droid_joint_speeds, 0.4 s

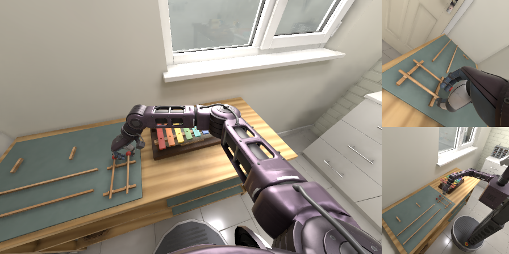R joints 78 8 -87 87 87 -55 -14, 440 171 100, -1 0 -100, 0 100 0, 22, tips 13 22 104, 20 56 105, 6 57 105, -8 33 55, -18 33 50. Torso joints 611. Base. Head -13 47. Camera 129 -18 551, 66 -15 -73, -22 -97 0

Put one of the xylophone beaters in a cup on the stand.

[-0.12, -0.14, -0.03, -0.17, -0.01, 0.05, -0.18, 0.73, 0.000, 0.000, 0.000, 0.000, 0.000, 0.000, 0.000, 0.000, 0.000, 0.000, 0.000, 0.000, 0.000, 0.000, 0.000, 0.000, 0.000, 0.000, 0.000, 0.00, 0.00]
